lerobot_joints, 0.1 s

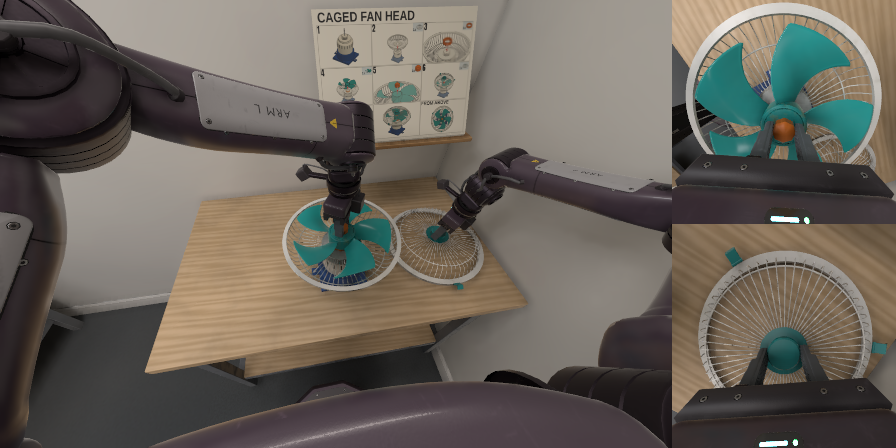R joints 101 66 -121 84 -58 10 74, 528 -427 66, 17 11 -98, 56 -83 0, 45. L joints 126 -12 -126 78 -52 43 -118, 487 -93 204, 0 0 -100, 85 -52 0, 29. Torso joints 743. Base. Head -10 49. Camera 134 -16 631, 65 -11 -76, -17 -99 0
{"right_j1.pos": 101.5, "right_j2.pos": 66.4, "right_j3.pos": -121.2, "right_j4.pos": 83.6, "right_j5.pos": -58.2, "right_j6.pos": 9.8, "right_j7.pos": 74.5, "right_grip.pos": 41, "left_j1.pos": 126.2, "left_j2.pos": -12.3, "left_j3.pos": -126.4, "left_j4.pos": 78.4, "left_j5.pos": -51.8, "left_j6.pos": 42.6, "left_j7.pos": -117.7, "left_grip.pos": 27, "t1.pos": 743.5, "forward.pos": 0.0, "left.pos": 0.0, "turn_left.pos": 0.0, "pan.pos": -9.9, "tilt.pos": 48.8}

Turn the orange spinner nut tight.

{"right_j1.pos": 101.5, "right_j2.pos": 66.5, "right_j3.pos": -121.2, "right_j4.pos": 83.6, "right_j5.pos": -58.2, "right_j6.pos": 9.9, "right_j7.pos": 74.4, "right_grip.pos": 32, "left_j1.pos": 128.5, "left_j2.pos": -13.2, "left_j3.pos": -129.3, "left_j4.pos": 79.6, "left_j5.pos": -46.3, "left_j6.pos": 44.6, "left_j7.pos": -138.9, "left_grip.pos": 0, "t1.pos": 743.2, "forward.pos": 0.0, "left.pos": 0.0, "turn_left.pos": 0.0, "pan.pos": -9.9, "tilt.pos": 48.8}
